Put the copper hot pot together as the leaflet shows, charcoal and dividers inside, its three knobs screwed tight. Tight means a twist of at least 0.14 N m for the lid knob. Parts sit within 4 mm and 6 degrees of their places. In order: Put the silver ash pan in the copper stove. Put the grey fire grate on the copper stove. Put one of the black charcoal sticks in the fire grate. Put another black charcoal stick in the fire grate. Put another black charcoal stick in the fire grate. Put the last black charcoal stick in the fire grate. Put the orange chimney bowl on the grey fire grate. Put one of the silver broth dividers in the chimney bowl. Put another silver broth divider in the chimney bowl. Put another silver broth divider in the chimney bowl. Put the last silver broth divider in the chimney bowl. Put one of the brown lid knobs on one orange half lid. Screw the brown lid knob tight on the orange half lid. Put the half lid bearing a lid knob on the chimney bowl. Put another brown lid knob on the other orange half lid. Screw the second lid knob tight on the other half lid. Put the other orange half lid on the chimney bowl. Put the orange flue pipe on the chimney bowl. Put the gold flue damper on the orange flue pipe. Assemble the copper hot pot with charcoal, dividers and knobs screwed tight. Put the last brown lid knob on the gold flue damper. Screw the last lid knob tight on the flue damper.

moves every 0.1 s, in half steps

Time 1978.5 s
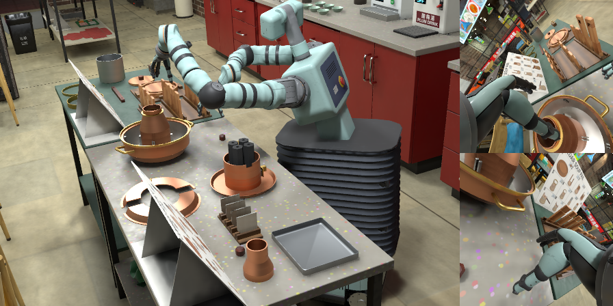C526 R465714784500600500405500532081t513489603i518589604m504590605e507672849 L426660750500600500564500423081t513511603i518411604m503410606e475656680

hold
hold
hold
hold
hold
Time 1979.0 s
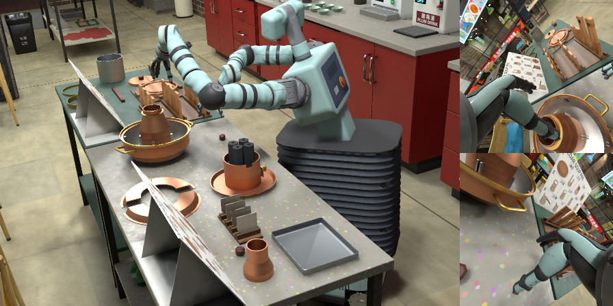C526 R465714785500600500405500533081t513489603i518589604m504590605e508672849 L425661750501600500564500423081t513511603i518411604m503410606e475656680

hold
hold
hold
hold
hold
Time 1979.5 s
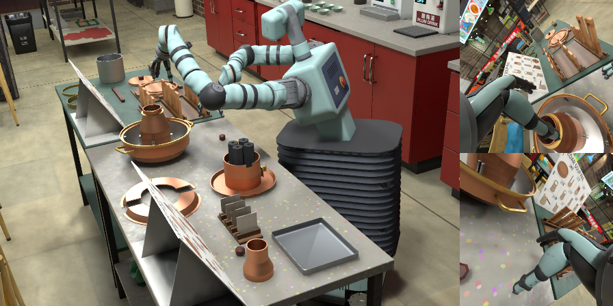C526 R465714784500600500405500532081t513489603i518589604m504590605e508672849 L426660749501600500564500423081t513511603i518411604m503410606e475656680

hold
hold
hold
hold
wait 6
B498503500
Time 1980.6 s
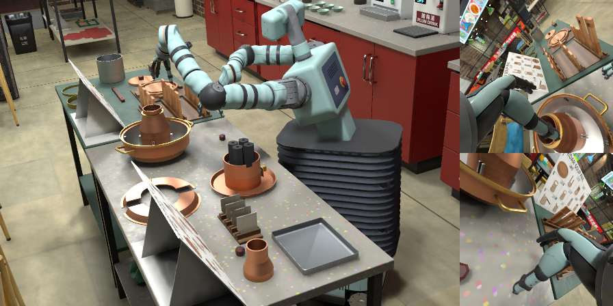C526 R465714784500600500405500532081t513489603i518589604m504590605e508672849 L426660749501600500564500423081t513511603i518411604m503410606e475656680

B490512500
B481522499
B477528499
B480526500
B488515500
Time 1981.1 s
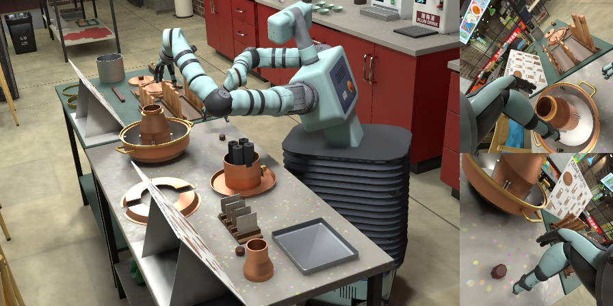C526 R470713768500600501405499532081t513489603i518589604m504590605e512672835 L431660732500600501564501423081t513511603i518411604m503410606e479656666

hold
hold
hold
hold
hold
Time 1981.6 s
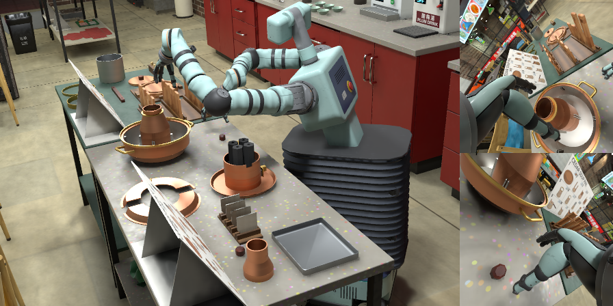C526 R470714769500600500405500533081t513489603i518589604m504590605e512672834 L430660734500600501564500423081t513511603i518411604m503410606e479656666

hold
hold
hold
hold
hold
